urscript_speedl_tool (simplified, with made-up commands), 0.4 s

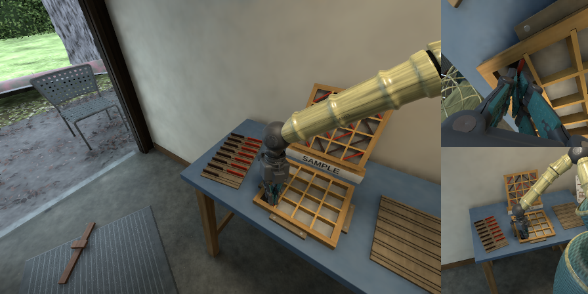R 153 569 406, 2 98 -20, 99 1 12, 5. Base. Camera 608, -3 64 77, 100 4 0

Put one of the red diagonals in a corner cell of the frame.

speedl(in_tool([0.002, -0.002, 0.002, 0.00, 0.00, 0.00]), a=5)
rq_move(210)
set_base([0.000, 0.000, 0.000])
